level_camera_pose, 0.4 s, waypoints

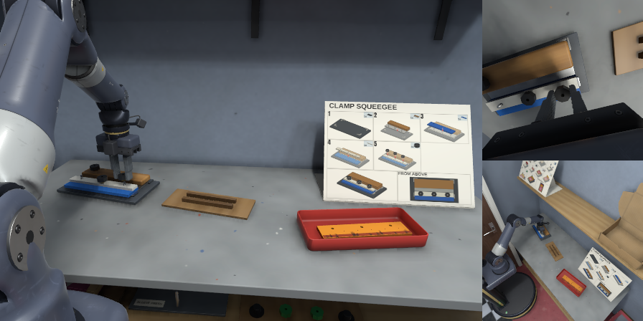R -340 388 821, 0 100 -1, 96 0 -27, 29. Base. Camera 458, 0 38 92, 100 -1 0
R415597455500600499596500473029 B500500500

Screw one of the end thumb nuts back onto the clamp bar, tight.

R415598455500600500596500473024
